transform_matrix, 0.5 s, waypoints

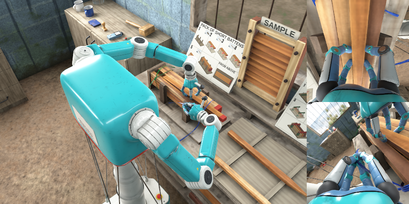R 400 -53 1017, 8 97 -24, 15 -25 -96, 0, tips 0 -4 125, 7 0 126, 0 4 127, -7 0 127. L 508 16 978, 0 -8 -100, -71 -71 6, 39, tips 0 28 122, 24 0 122, 0 -25 122, -27 0 122. Base. Camera -320 -792 2093, 40 58 -71, 79 -62 -6
right matrix: 0.985 0.154 0.081 0.400 -0.041 -0.246 0.968 -0.053 0.169 -0.957 -0.236 1.017; gripper: 0.000; thumb: 0.000 -0.004 0.125; index: 0.007 0.000 0.126; middle: 0.000 0.004 0.127; ring: -0.007 0.000 0.127
left matrix: 0.708 -0.706 0.003 0.508 -0.703 -0.706 -0.085 0.016 0.062 0.058 -0.996 0.978; gripper: 0.039; thumb: 0.000 0.028 0.122; index: 0.024 0.000 0.122; middle: 0.000 -0.025 0.122; ring: -0.027 0.000 0.122
base: 0.000 0.000 0.000

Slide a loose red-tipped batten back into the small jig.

right matrix: 0.985 0.154 0.081 0.400 -0.041 -0.245 0.969 -0.053 0.169 -0.957 -0.235 1.017; thumb: 0.000 0.015 0.114; index: -0.018 0.000 0.107; middle: 0.000 -0.024 0.111; ring: 0.020 0.000 0.109
left matrix: 0.708 -0.706 0.008 0.509 -0.703 -0.706 -0.087 0.050 0.067 0.056 -0.996 0.979; gripper: 0.025; thumb: 0.000 0.006 0.112; index: -0.009 -0.003 0.102; middle: 0.001 0.009 0.101; ring: 0.009 -0.003 0.100
